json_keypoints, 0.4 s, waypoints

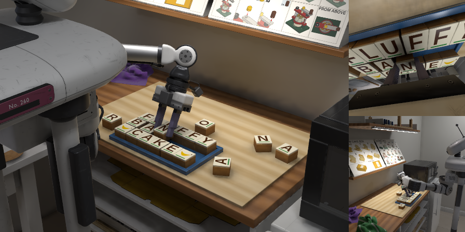R 587 21 908, -44 1 -90, -3 -100 0, 39. Base. Camera -408 -843 1624, 69 57 -45, 64 -77 0
{"arm": {"points": [639.5, 20.0, 1016.3, 588.0, 51.0, 908.4, 586.2, -8.0, 908.4]}, "base": [0.0, 0.0, 0.000]}

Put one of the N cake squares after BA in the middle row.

{"arm": {"points": [639.7, 27.7, 999.5, 588.2, 63.5, 891.6, 586.0, -4.6, 891.6]}, "base": [-0.1, 0.0, 0.000]}
